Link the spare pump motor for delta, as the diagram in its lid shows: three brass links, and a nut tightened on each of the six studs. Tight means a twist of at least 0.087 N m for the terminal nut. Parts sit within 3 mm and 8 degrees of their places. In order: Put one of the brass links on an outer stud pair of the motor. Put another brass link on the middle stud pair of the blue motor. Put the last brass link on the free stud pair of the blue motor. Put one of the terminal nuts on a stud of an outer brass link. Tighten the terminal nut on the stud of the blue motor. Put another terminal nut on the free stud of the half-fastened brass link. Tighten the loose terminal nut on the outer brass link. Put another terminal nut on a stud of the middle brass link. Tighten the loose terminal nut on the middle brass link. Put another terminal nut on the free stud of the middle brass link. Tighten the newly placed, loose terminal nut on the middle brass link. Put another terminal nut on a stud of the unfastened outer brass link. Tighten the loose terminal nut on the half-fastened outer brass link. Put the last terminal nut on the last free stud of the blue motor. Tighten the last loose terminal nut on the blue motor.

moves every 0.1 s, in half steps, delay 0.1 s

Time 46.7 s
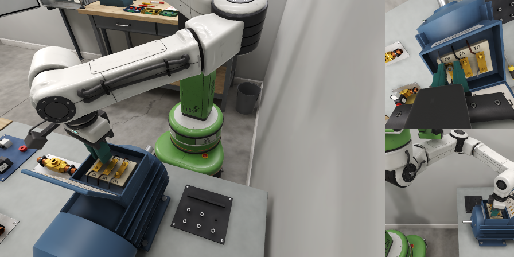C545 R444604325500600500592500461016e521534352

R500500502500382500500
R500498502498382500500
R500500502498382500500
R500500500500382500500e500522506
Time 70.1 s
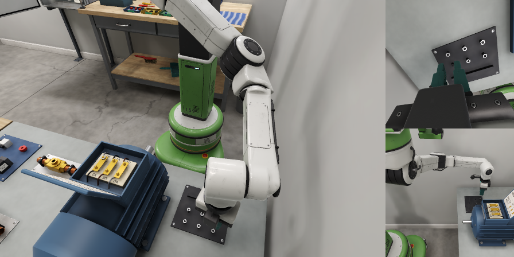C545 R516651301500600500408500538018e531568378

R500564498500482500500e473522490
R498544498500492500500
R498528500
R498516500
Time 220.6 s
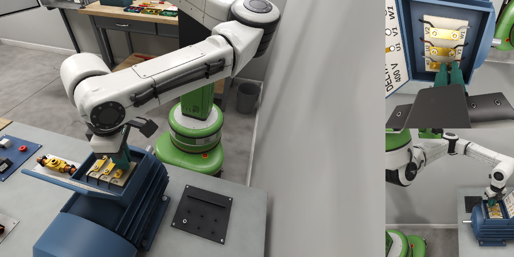C545 R458605321501600500521500598009e530537360

R498498500500620502500e502478496
R498498502500620502500
R498498502500618500500e500508502
R498498502500618500500
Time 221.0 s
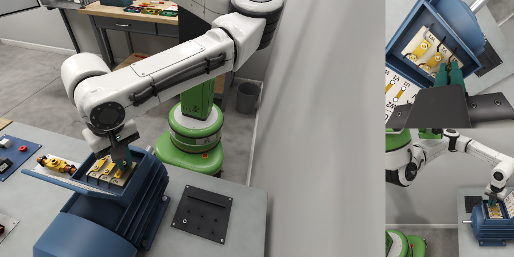C545 R458605320500600500589500546009e530535360

R498496502502618500500
R500496502502620500500
R500496502500590500500e502502502
R500496502500542500500
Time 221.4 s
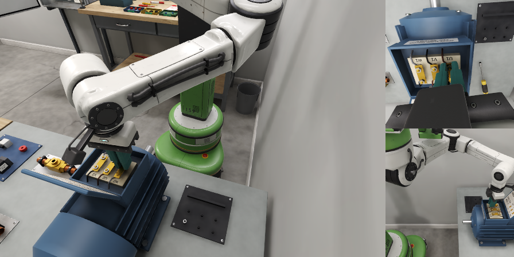C545 R458605320500600500594500466009e530535359

hold
hold
R500496502500498500510
R500496502500498500507
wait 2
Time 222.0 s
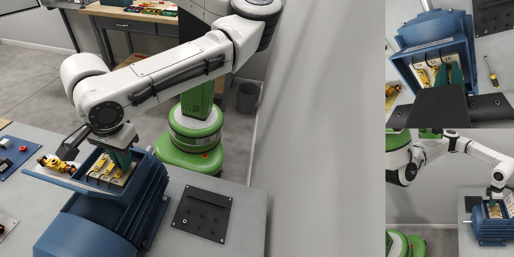C545 R458605320500600499594500465011e530535360

hold
hold
R502500500500490500500
R500500500500448500500
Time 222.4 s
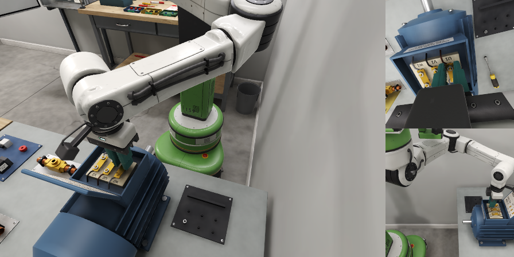C545 R458604321500600500594500466016e530535360

R500500500500404500500
R500500500500384500500e500522506
R500500502500382500500
R500500502500382500500
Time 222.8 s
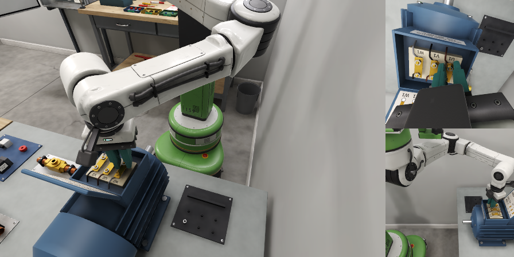C545 R458604320500600500591500542016e530540361

R500500502500382500500e500522506
R500498500500380500500
R500500500500380500500
R500500500500380500500e494528506
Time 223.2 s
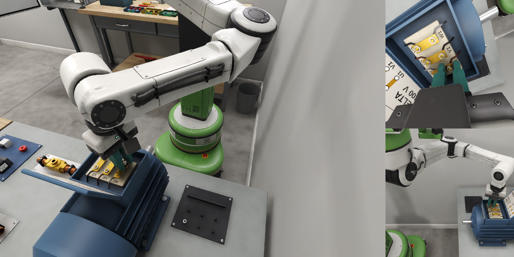C545 R458604321500600500536500593016e529546362

R500500502500382500500
R500498500500382500500
R500500500500382500500e492530506
R500500500500382500500
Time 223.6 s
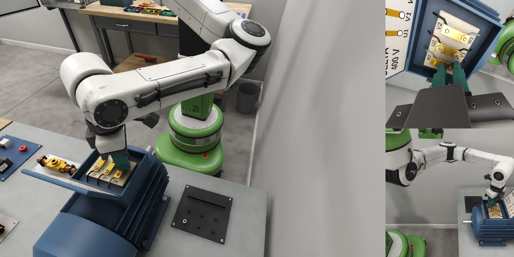C545 R458604321500600500452500588016e528552364

R500500502500382500500
R498498500500380500500e488534509
R498498500500380500500
R500500500500382500500
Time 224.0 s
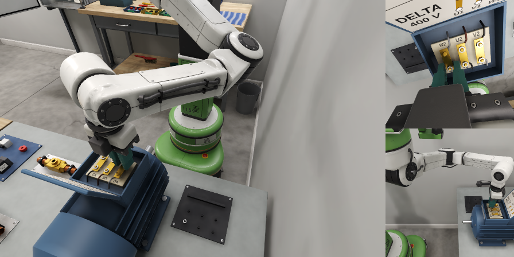C545 R458604321500600500402500519016e526560366

R500500500500382500500e482538509
R498500500500382500500
R498500500500382500500e479538509
R500500500500382500500
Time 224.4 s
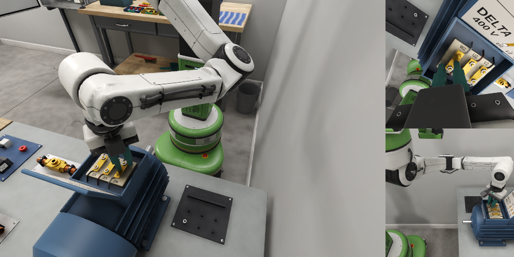C545 R458605321500600500422500437016e522569368

R502498500500380500500
R500500502500380500500e475536510
R500500502500392500500e486518505
R500500500500436500500
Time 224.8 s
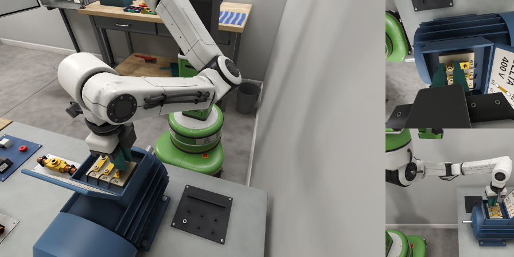C545 R458605321500600500506500400016e517576371

R500500500500478500500
hold
R500498500
hold
R500498500500500500484
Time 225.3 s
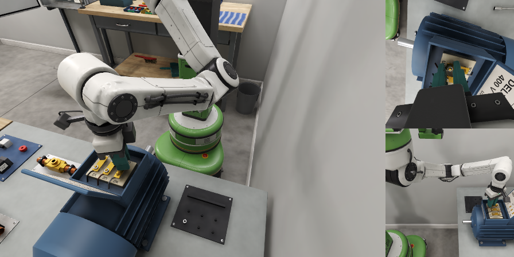C545 R458604321500600500516500401016e517576371

R500500500
hold
hold
hold
hold
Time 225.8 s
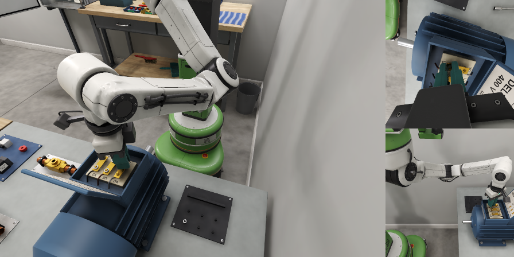C545 R458605321500600500516500401009e517576371

hold
R500498500500528500500e523464489
R498498500500572500500e555408473
R500498500500600500500e562374464
R500498500500608498500e544396471
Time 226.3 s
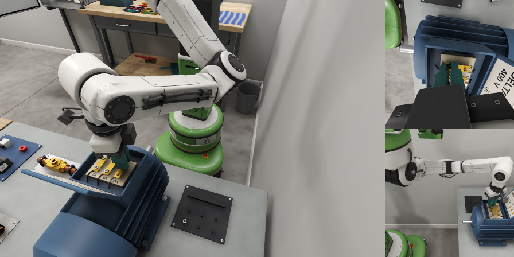C545 R458605321499600500473500404009e525561366

R500498500500608498500
R500498500500610500500e511460489
R500498500500610500500
R500498500500610500500
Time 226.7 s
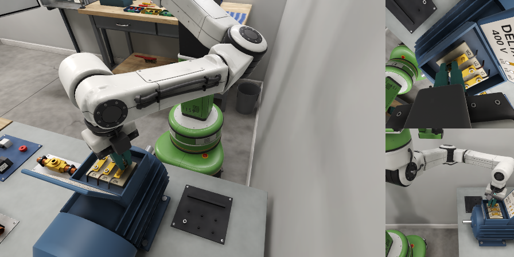C545 R458605321500600500417500444009e529550363

R500498500500608500500e506468492
R500498500500608500500
R500498500500610500500
R500498500500610500500e504474494
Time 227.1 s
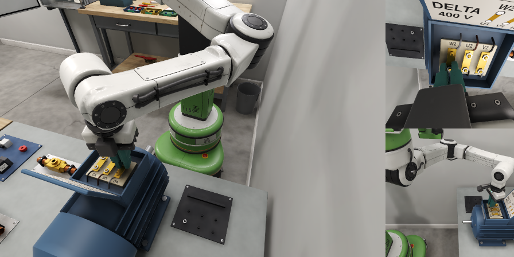C545 R458605321500600500405500530009e529545362

R500498500500610500500
R500498500500608500500
R500498500500608500500
R500498500500610500500
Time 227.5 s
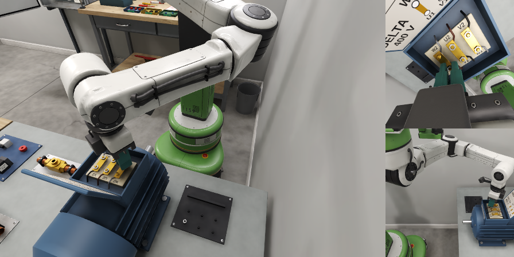C545 R458605321500600500446500584009e530540361

R500498500500610500500
R500498500500610500500
R500498500500608500500e502480496
R500498500500608502500
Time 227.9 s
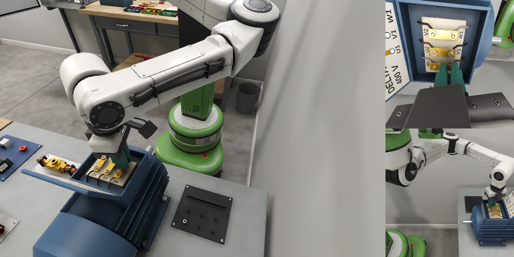C545 R458605321500600500524500597009e530537360

R500498500500600500500
R500498500500588500500e500482496
R500498500500574500500e500498500
R500498500500560500500e500516504
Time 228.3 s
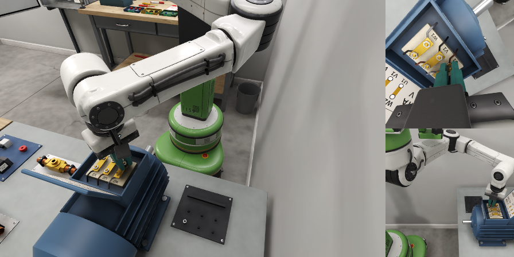C545 R458605320500600500580500560010e530535360

R498498502500538500500
R500498502500518500500
hold
hold
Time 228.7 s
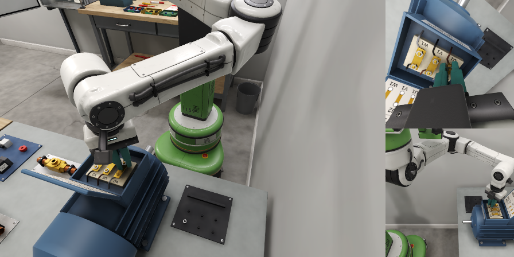C545 R458605320500600500592500540010e530536360

R500498500500500500510
R500498500500500500508
hold
hold
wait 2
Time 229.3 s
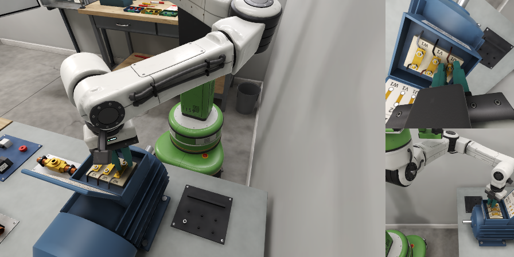C545 R458604320500600500592500539018e530536360

R500496502
R500484502
R502466500500496500500
R512440495500486500500e508486506
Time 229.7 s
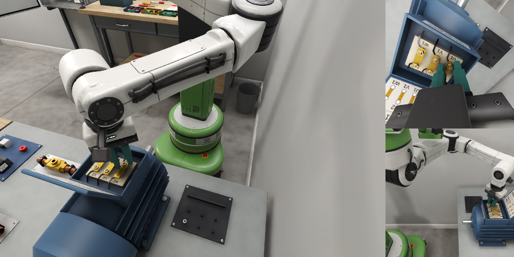C545 R459599320500600500591500542018e530535360

R529426488500476500500e513496513
R555436481500460500500e523496525
R575462474500442500500e530506534
R588504469500422500500
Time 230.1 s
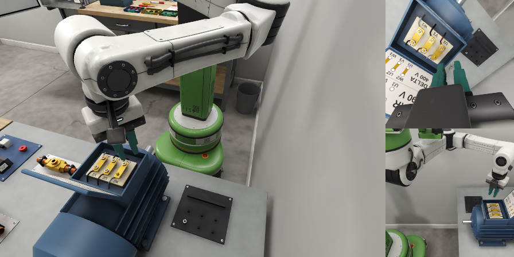C545 R469588317500600500576500565018e536534365

R590546467500406500500
R580582469500394500500
R567606476500386500500
R551620481500384500500e494576528
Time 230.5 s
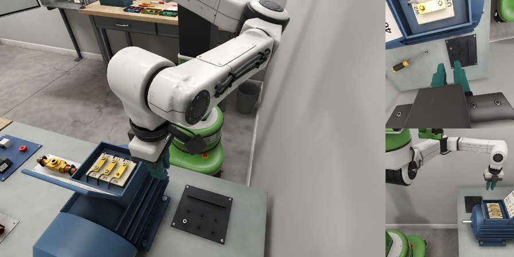C545 R487607310499600500499500600018e539546374

R539624486500384498500e485576525
R527628490500386498500e475580521
R522630493500390500500e467588524
R516630495498404500500e459590524
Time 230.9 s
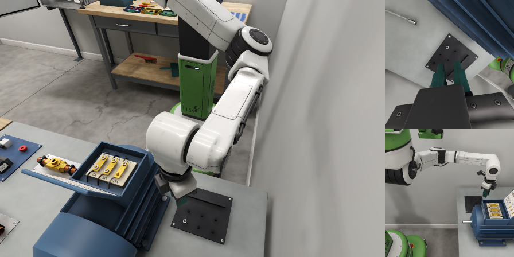C545 R493635307499600501427499568018e534564379

R510624497498420498500
R504610498500440498500
R502590498500456500500
R500566500498474500500
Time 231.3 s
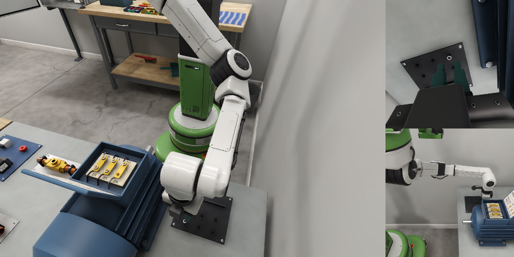C545 R495657307500600501405499533018e525577381

R500546500498488498500
R500530500
R500518500
hold
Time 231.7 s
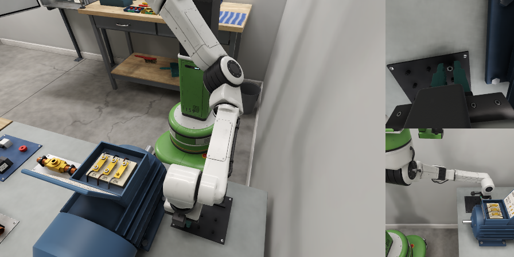C545 R494663307500600500404500530018e522581382

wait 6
R500498500500500500482
hold
hold
hold
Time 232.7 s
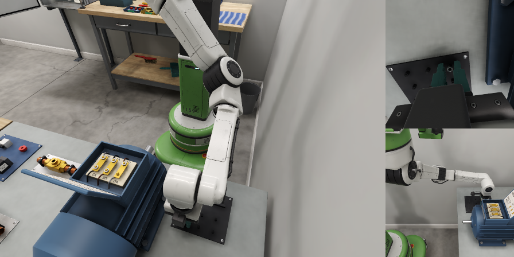C545 R494662307500600500405500530011e522581382

hold
hold
R500496500
R500484500
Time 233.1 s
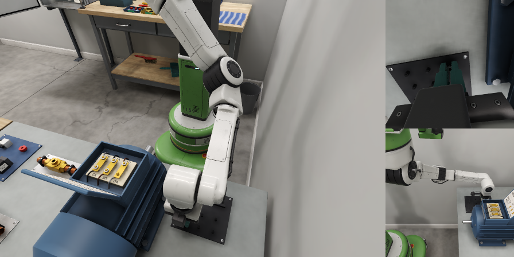C545 R494662307500600500405500530009e522581382

R500464500500494500500
R500436500500482500500e522480503
R496410502500466500500e526476502
R492388502500446502500e524476501
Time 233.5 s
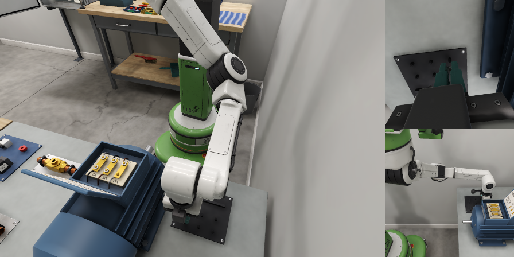C545 R494650307501600500401501517009e526577382

R486374503500426502500e518478497
R478368503502406500500
R468372506502392500500
R458380506500388500500
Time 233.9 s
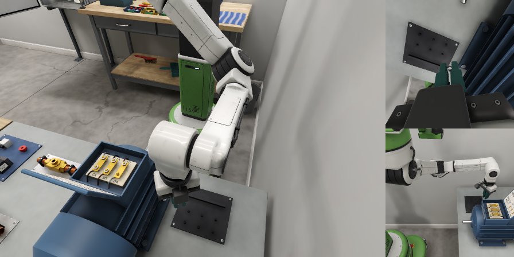C545 R489619308500600500417500445009e528574381

R450388509500390500500e478494465
R440404509502400500500e472494460
R432420510502408500500e475484455
R421436513500414502500e481470451
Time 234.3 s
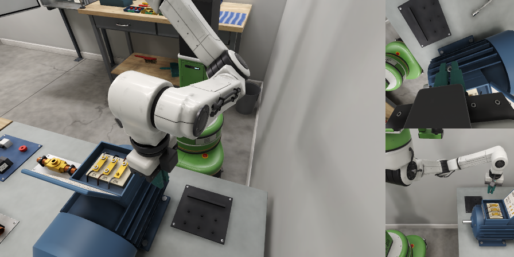C545 R478602310500600500466500406009e523572373

R405454516500420500500e479466449
R401480516500432500500e471474452
R419508513500450500500e476482465
R446526509500468502500e489488483
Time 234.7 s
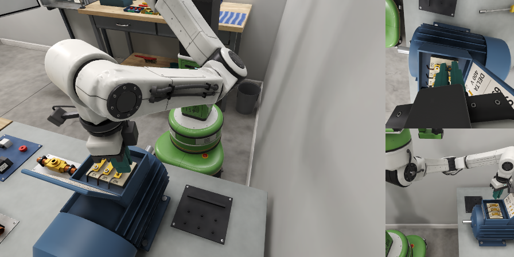C545 R458597313501600500517500401009e518566363

R474530504e502492496
R494524500e506496502
R502512500
hold
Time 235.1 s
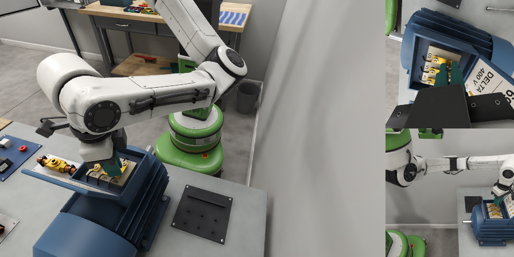C545 R456602313500600500521500402009e519565363

hold
hold
R500504502e504494500
R500508502e506490500
R500508500e508488500
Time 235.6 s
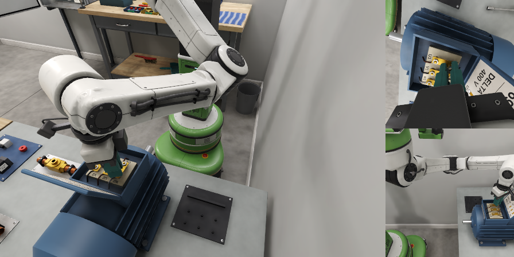C545 R456602314500600500521500402009e519564363

R500508500e508488498
R500508500e508488498
R500504500500506500500e510478495
R500502500500548500500e516462491
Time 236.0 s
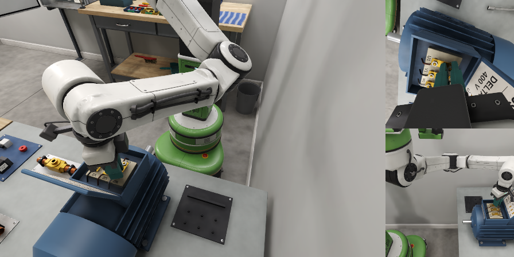C545 R456604313500600500515500401009e521560362

R500502500500592500500
R500502500500614500500e512466491
R500502500500618500500
R500502500500618500500e508468492
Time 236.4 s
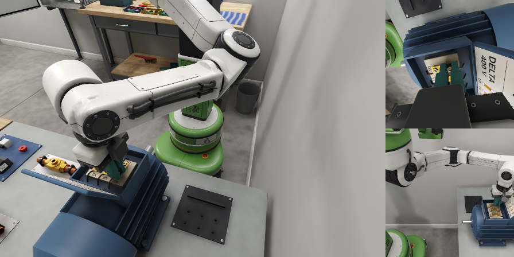C545 R456604313500600500438500422009e524553360

R500502500500618500500
R500502500500620500500e508470494
R500502500500620500500
R500502500500618500500
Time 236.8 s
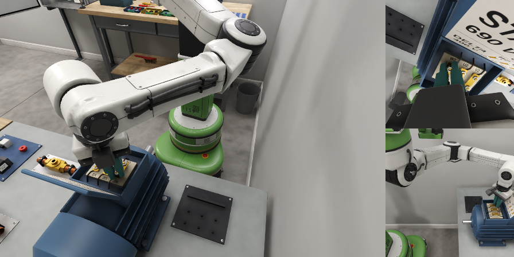C545 R456604313500600500401500487009e525546359

R500502500500618500500e504474494
R500502500500618500500
R500502500498616500500
R500502500498616500500
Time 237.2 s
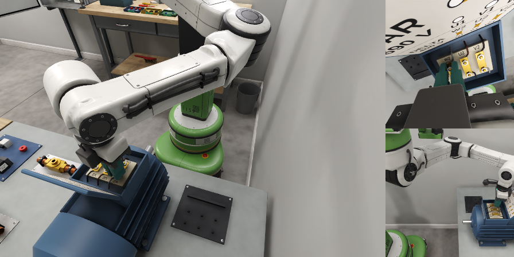C545 R456604313500600500425500566009e526542357

R500500500500616500500
R500500500500618498500
R500500500498618500500
R500500500498620500500e502478496
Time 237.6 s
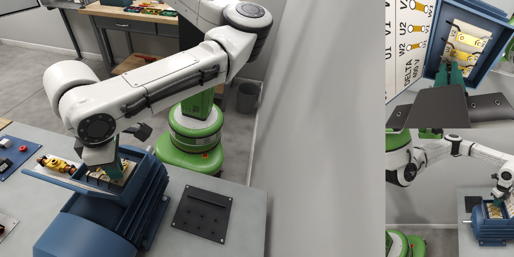C545 R456604313500600500502500600009e526539357

R500500502500620500500
R500500502500618500500
R500500502500618500500e498486496
R500500502500620500500
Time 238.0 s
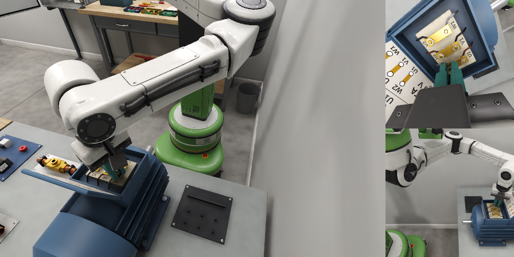C545 R456604313500600500578500563009e526535356

R500500502500620500500
R500500502500618500500
R500500502500614500500
R500500502500576500500
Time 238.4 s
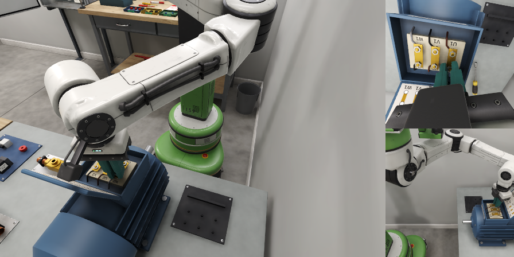C545 R456604313500600500598500482009e526534356

R500500502500530500500
hold
hold
R500500502500498500510
R500500502500498500507
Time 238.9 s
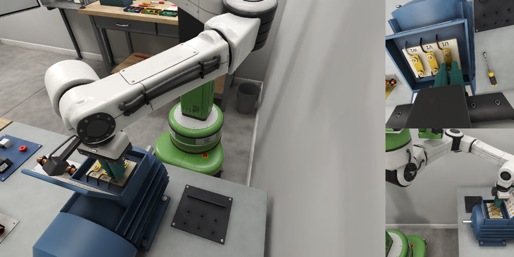C545 R456604313500600500595500469009e526533356

hold
hold
R500500500500494500500
R500498498500456500500
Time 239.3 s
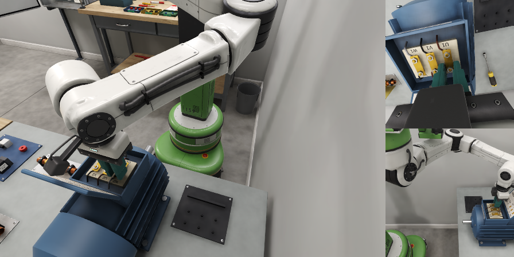C545 R456604314500600500597500474016e526534356

R500498498500412500500
R500500500500388500500e500512502
R500500500500382500500
R500498500500380500500
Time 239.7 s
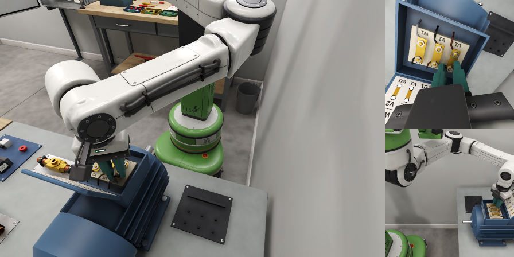C545 R456604313500600500585500552016e526536356

R500498500500380500500e500516504
R500500502500382500500
R500500502500382500500
R500500502500382500500e498520504
